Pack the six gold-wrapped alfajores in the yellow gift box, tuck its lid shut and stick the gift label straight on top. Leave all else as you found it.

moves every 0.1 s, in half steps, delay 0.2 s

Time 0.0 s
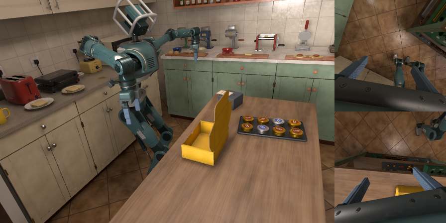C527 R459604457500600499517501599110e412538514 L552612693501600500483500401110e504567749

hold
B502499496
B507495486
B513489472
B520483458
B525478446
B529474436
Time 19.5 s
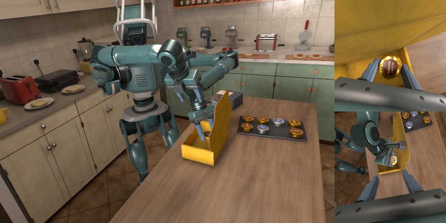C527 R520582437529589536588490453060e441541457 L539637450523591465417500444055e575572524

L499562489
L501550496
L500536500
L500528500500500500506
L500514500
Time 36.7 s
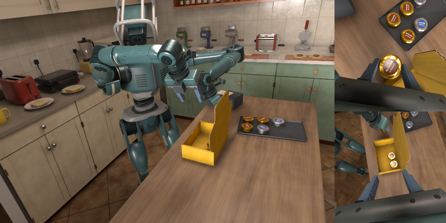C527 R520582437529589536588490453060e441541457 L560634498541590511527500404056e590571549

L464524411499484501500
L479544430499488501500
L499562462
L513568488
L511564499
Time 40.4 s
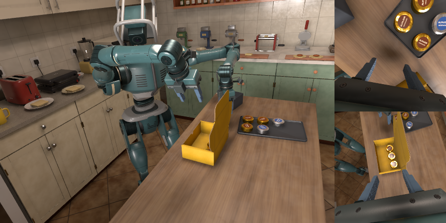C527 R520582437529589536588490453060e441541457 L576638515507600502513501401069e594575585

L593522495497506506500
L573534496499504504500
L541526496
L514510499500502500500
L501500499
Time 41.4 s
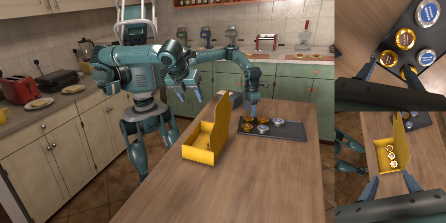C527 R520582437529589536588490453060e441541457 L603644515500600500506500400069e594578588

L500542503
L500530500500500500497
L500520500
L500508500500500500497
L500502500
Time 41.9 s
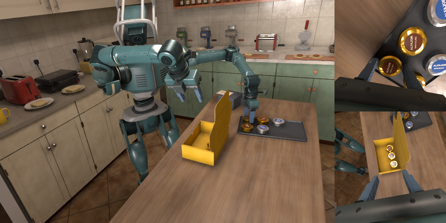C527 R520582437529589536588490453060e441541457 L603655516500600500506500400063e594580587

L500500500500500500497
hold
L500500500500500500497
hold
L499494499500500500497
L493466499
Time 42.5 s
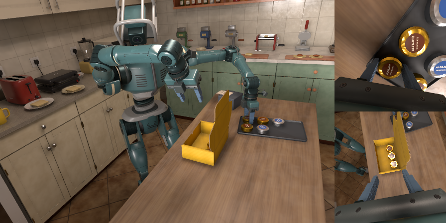C527 R520582437529589536588490453060e441541457 L603656516500600500506500400056e594580587

L483434501500498500497
L456428501
L426442501500498500500
L407458502500496500500
L400468501500494500500
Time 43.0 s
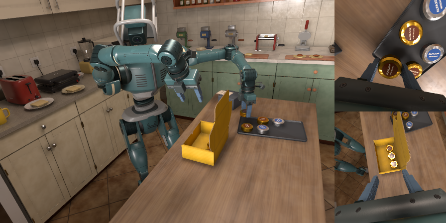C527 R520582437529589536588490453060e441541457 L596645516500600500507500400055e594578589

L394474496501494501500e503484479
L394474486501494501500
L400478467501494501500
L408484450500492500500
L420492431500492500500
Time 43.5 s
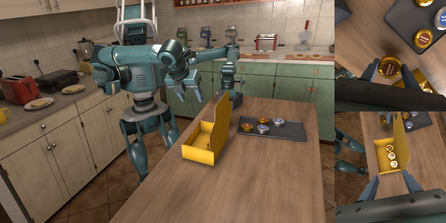C527 R520582437529589536588490453060e441541457 L570636514500600500513500401055e594575586

L430496419501492501500
L440498408501492501500
L444498404500490500500e473486387
L445500405499490499500e464488393
L447500404497492500500e456492396
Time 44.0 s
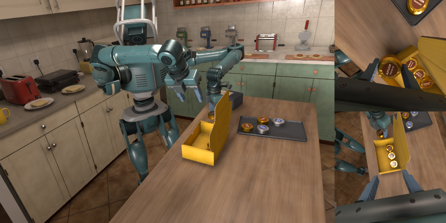C527 R520582437529589536588490453060e441541457 L549635492500600501521501402055e591571553

L447500404499492501500
L447500404499492501500
L447502404500492500500
L448506408499492499500
L450524421497492500500
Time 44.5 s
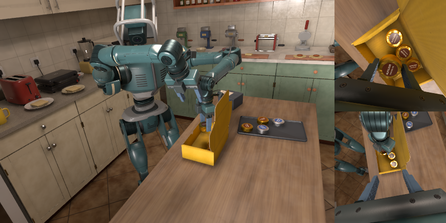C527 R520582437529589536588490453060e441541457 L536635469500600500527501404055e581570532

L457542440
L471560466
L485566487499500499500
L493562499
L500550500
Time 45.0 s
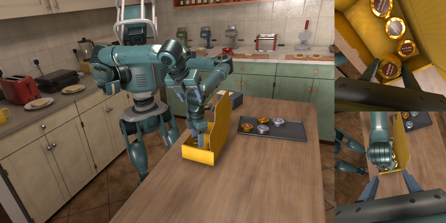C527 R520582437529589536588490453060e441541457 L525647454500600500532500405055e566578515

L500538500
L500528500500500500505
L500516500
hold
hold
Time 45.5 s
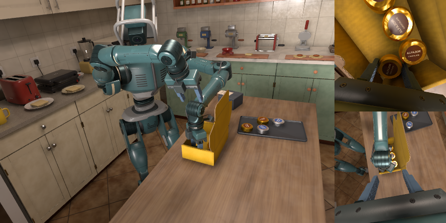C527 R520582437529589536588490453060e441541457 L525656454500600500532500405060e565582514

hold
hold
L501466501
L502432504
L509410516
L520416534500500500503
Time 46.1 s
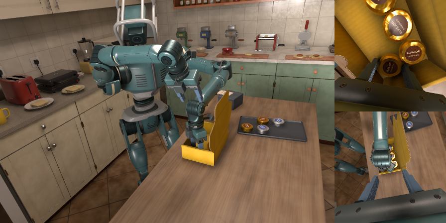C527 R520582436529589536588490453060e441541457 L525652454500600500532500405060e565582514

L537442560500502500500e551462551
L550474582501504501500e563474570
L558494595501504501500
L558500595501504501500
L558502595501506499500
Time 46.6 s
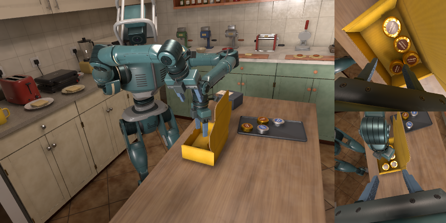C527 R520582437529589536588490453060e441541457 L534637468500600499530499405063e576571525

L558502595501506499503
L558500595501504501500
L558500595501504501504
L560500592
L563500589501504499500
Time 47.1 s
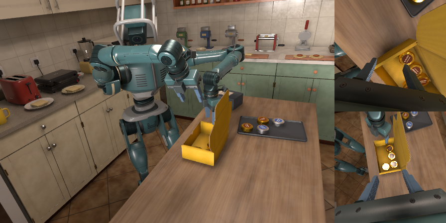C527 R520582437529589536588490453060e441541457 L550637495500600499526499403069e592572556

L572500578500506500500
L583502563e500506605
L597504541501504501500
L604504518
L609506501501502499500
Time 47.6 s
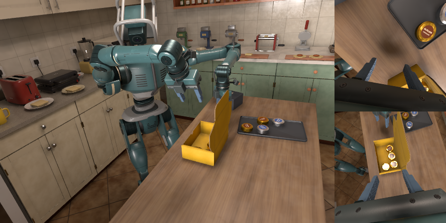C527 R520582437529589536588490453060e441541457 L568637513500600499522499403069e595574580

L610506491
L611506487500502500500
L608506484
L607506483499502499500
L605508484
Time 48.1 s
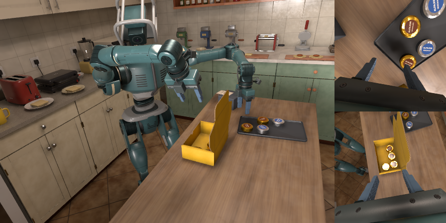C527 R520582437529589536588490453060e441541457 L596638512499600500520500402069e594576587

L593522486499502499500e502496467
L573532487e502498467
L541522491e502502477
L514510496
hold
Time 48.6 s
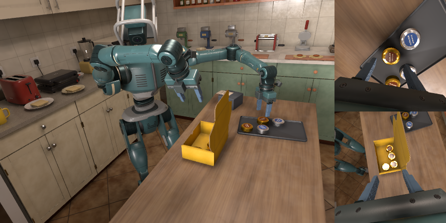C527 R520582437529589536588490453060e441541457 L620643509499600500519500402069e595576580

hold
L499500499
hold
hold
L497500497
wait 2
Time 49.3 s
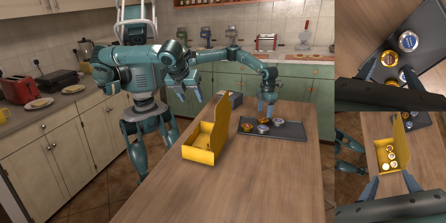C527 R520582437529589536588490453060e441541457 L620644509500600500519500402069e595576578

hold
L500526503
L500552503500500500497
L500558503
L500546500500500500497
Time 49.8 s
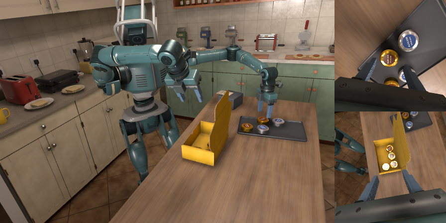C527 R520582437529589536588490453060e441541457 L620645509500600500519500402069e595577578

L500530500
L500518500500500500497
L501508501
L501502501500500500497
L500500500
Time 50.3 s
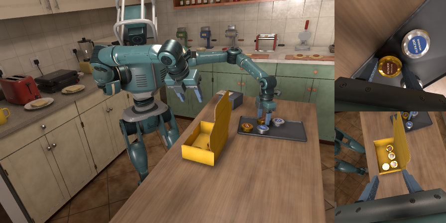C527 R520582437529589536588490453060e441541457 L620656509500600500519500402060e595580577

L500500500500500500497
hold
L500500500500500500497
hold
L500500500500500500497
hold
L501500501
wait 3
L493466502
L480434504
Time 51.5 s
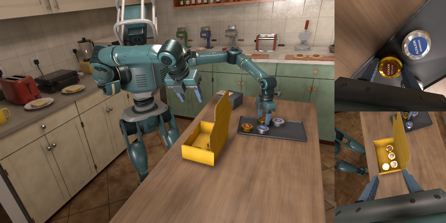C527 R520582437529589536588490453060e441541457 L620656510500600500519500402055e595580577

L452430505
L424448510500502500500
L404466511
L396474511
L392480513
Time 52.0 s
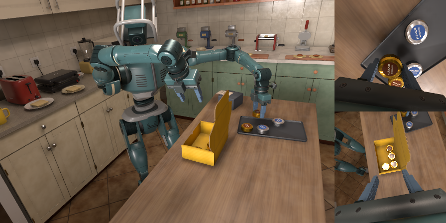C527 R520582437529589536588490453060e441541457 L611644511500600500518500402055e595577583

L390480515501500501500e498492509
L392482513e499486499
L391482507501502501500e501488484
L392484495
L397484477
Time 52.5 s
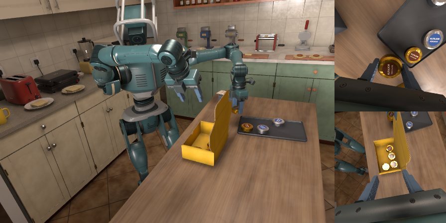C527 R520582437529589536588490453060e441541457 L580638514500600499518499402055e594575587

L407490454501502501500
L416494432
L429498418500502500500
L438498407500502500500
L444502407500504500500e471486388
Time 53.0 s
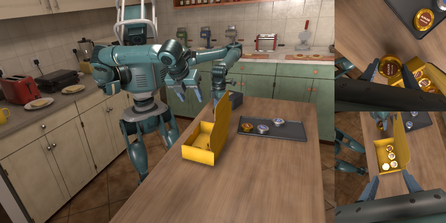C527 R520582437529589536588490453060e441541457 L558635505500600500517500401055e594572570

L447506409
L451524426
L456544447
L469560478
L482566502
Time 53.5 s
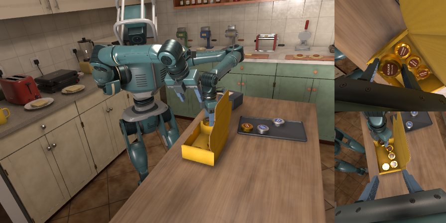C527 R520582436529589536588490453060e441541457 L543637482500600500515500401055e587571542

L492562509
L497550506
L500538500
L500528500500502500506
L500514500
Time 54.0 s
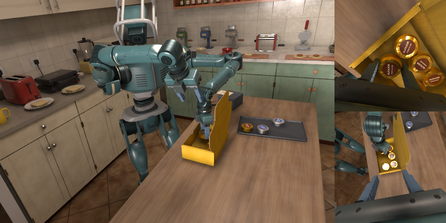C527 R520582437529589536588490453060e441541457 L538653481500600500514500401055e584579536

hold
L500502500
hold
hold
hold
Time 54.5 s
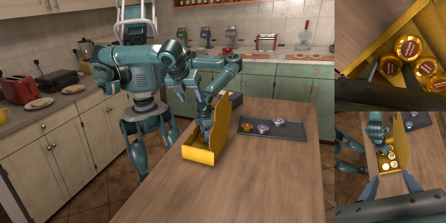C527 R520582437529589536588490453060e441541457 L538656481500600500514500401061e584580536

L500464500
L501428501
L509408511500496500500e511450523
L521414527500494500503
L544442553500490500500
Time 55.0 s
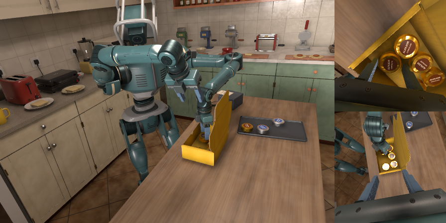C527 R520582436529589536588490453060e441541457 L538649480500600500514500401061e584577537

L564476576500486500504
L574496588501482501500
L576500586501482501500
L581500581501482499500
L589500569501482499500
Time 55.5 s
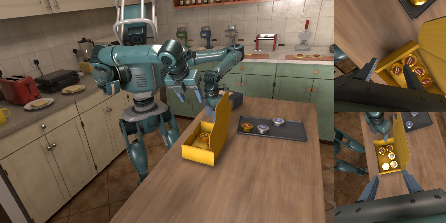C527 R520582437529589536588490453060e441541457 L550637495500600499524499403067e592572556

L601500553500480500500e499506594
L605500535500480500503
L610500515500478500500
L609502495500478500500
L591510461501482499500
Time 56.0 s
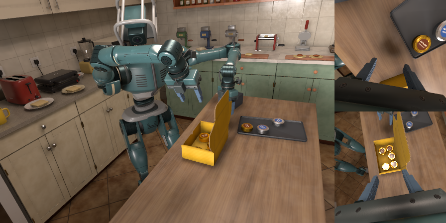C527 R520582437529589536588490453060e441541457 L574637511500600499540499408068e594574583

L569518432501488499500
L533532422
L509542427499498499500
L498532455
hold
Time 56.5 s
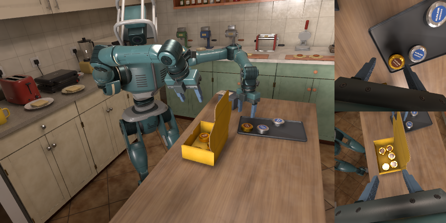C527 R520582436529589536588490453060e441541457 L595640501500600500552501415070e595575575

hold
L499500499
L499504499e500496497
L500526500e500500497
L500546503500500500497
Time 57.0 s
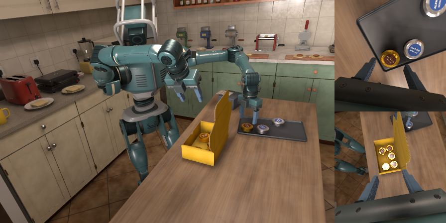C527 R520582437529589536588490453060e441541457 L595644496500600500553500415070e595576569

L500554503
L500542500500500500497
L500530500500500500497
L500518500500500500497
L500510500500500500497
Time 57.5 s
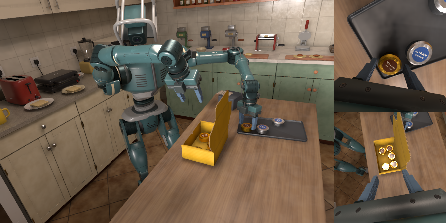C527 R520582437529589536588490453060e441541457 L595654496500600500552500415066e595579568

L500504500500500500497
L500500500500500500497
L500498500500500500497
L500498500500500500497
hold
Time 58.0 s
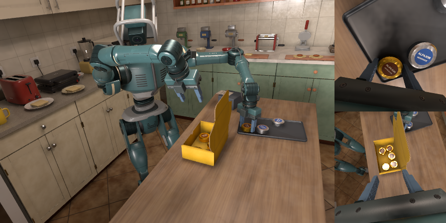C527 R520582437529589536588490453060e441541457 L595657496500600500552500415058e595580567

L500500500500500500497
hold
L500500500500500500497
hold
L500500500500500500497
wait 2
L502464507
L504430517
L509422543
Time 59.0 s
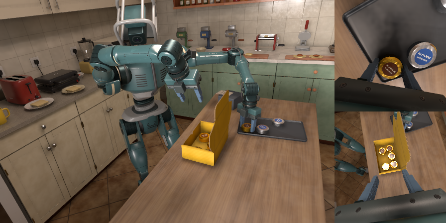C527 R520582437529589536588490453060e441541457 L595656496500600500552500415055e595580567

L514434571
L515448591
L502456593500502500500
L464468570500506500500
L424476537501510501500
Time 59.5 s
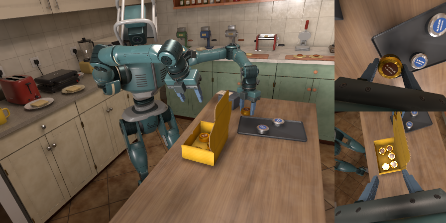C527 R520582437529589536588490453060e441541457 L598639512500600500553500415055e594576584

L401486500501510501500
L392496476503510500500e509488460
L396502460503510500500e512480433
L399500447500512500500e509478414
L409500437500510500500e504482399
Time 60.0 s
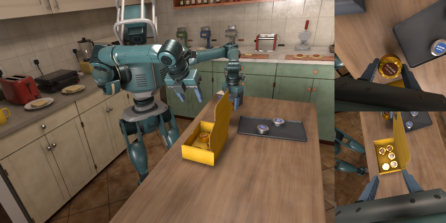C527 R520582437529589536588490453060e441541457 L574635514501600500545500411055e594574586

L417500425500510500500e497482387
L426502418501508501500
L433502410500508503500
L437500406499508501500
L441500407497508500500
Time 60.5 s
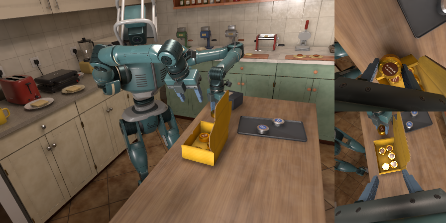C527 R520582437529589536588490453060e441541457 L554635497500600501538501407055e593571563

L441502407499508499500
L441506407500508500500
L446522419500506500500e450504418
L453540439499504501500
L466558466
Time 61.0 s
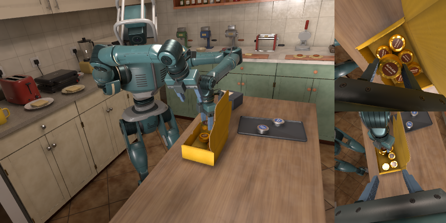C527 R520582436529589536588490453060e441541457 L538636473500600501531501405055e583571535

L478568488
L492564500
L497552500
L500538500
L500528500499500499505
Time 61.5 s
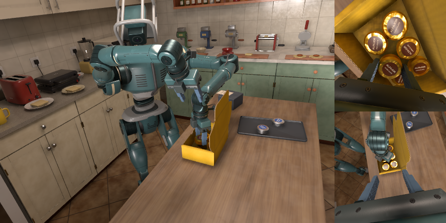C527 R520582437529589536588490453060e441541457 L532652467500600500530500404055e576578524

L501516501
hold
hold
hold
hold
L500468500
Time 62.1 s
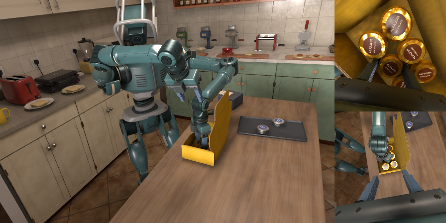C527 R520582437529589536588490453060e441541457 L532656467500600500530500404060e575580524

L500434500500502500500
L500414500500508500500
L501420501500514497500
L503438500498524493500
L503458503498532490500
